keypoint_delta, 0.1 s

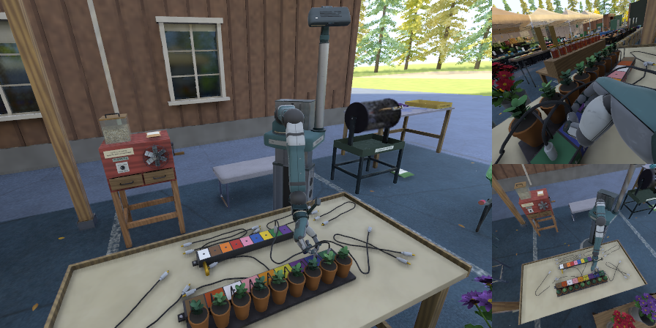R 231 640 702, 53 61 -59, -74 -1 -67, 0, tips 18 35 106, 20 49 107, 7 44 69. Base. Camera 712, -2 37 93, 100 5 0

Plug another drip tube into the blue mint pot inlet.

R500514501504501505497501499t503522486i505480484m500500497 B500500500
